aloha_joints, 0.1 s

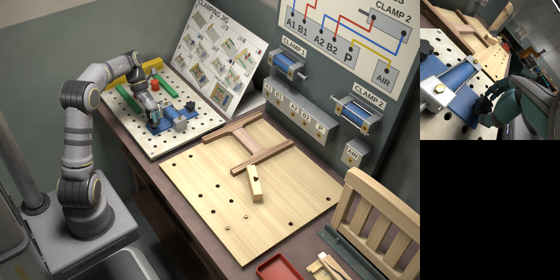R joints -50 27 -12 85 -21 94 136, 402 192 79, 0 0 -100, -6 -100 0, 36, tips 7 14 104, 20 62 106, 3 64 106. Torso joints 394. Base. Camera -52 -812 1078, 40 58 -71, 82 -57 0
[-0.878, 0.480, -0.203, 1.484, -0.369, 1.644, 2.370, 0.45, 0.007, 0.014, 0.104, 0.020, 0.062, 0.106, 0.003, 0.064, 0.106, 0.394, 0.000, 0.000, 0.000]

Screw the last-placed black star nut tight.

[-0.872, 0.441, -0.210, 1.475, -0.386, 1.677, 2.330, 0.57, 0.011, 0.010, 0.105, 0.019, 0.069, 0.106, 0.003, 0.068, 0.106, 0.394, 0.000, 0.000, 0.000]
